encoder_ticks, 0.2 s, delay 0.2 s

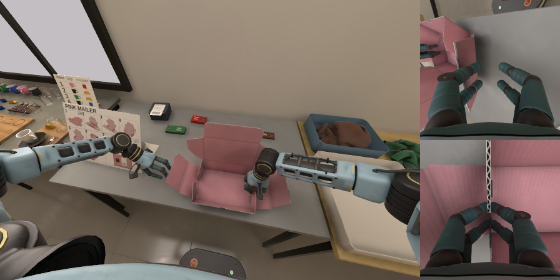R joints 74 35 -107 97 72 -66 -22, 431 -122 850, 1 0 -100, -1 100 0, 0, tips 19 -7 130, 19 5 130, -19 6 130, -19 -6 130. L joints 65 74 -97 95 125 -52 -92, 411 277 893, 0 -62 -79, -2 79 -62, 27, tips 18 22 130, 19 -21 131, -19 -22 131, -19 22 131. Torso joints 785. Base. Camera 131 16 1483, 65 12 -75, 19 -98 0
2894,2441,828,3154,2868,1298,1796,0,19,-7,130,19,5,130,-19,6,130,-19,-6,130,2784,2891,943,3126,3469,1459,1005,27,18,22,130,19,-21,131,-19,-22,131,-19,22,131,785,0,0,2048

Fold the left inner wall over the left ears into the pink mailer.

2894,2441,828,3154,2869,1297,1796,0,19,17,115,19,-32,97,-19,-32,97,-19,33,97,2802,2869,908,3150,3559,1496,969,31,18,23,131,19,-24,131,-19,-24,131,-19,24,131,785,0,0,2048
